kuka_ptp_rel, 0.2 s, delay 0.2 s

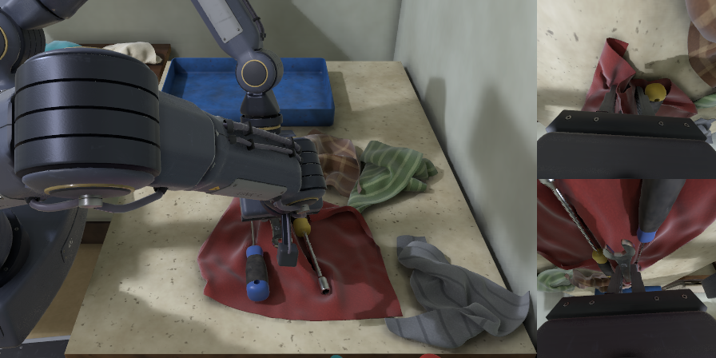R joints 22 53 33 98 -12 37 -84, 480 -47 57, -3 62 -78, -100 -5 0, 13. L joints -5 52 7 98 -10 31 -74, 477 33 16, -1 -35 -94, 100 -3 0, 32. Torso joints 489. Base. Camera 398 -712 611, 9 80 -59, 99 -11 0

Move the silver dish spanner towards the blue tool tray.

R: PTP_REL {A1 1.20, A2 -0.04, A3 1.16, A4 0.32, A5 0.49, A6 0.00, A7 -1.05}
R: GRIP(0.3)
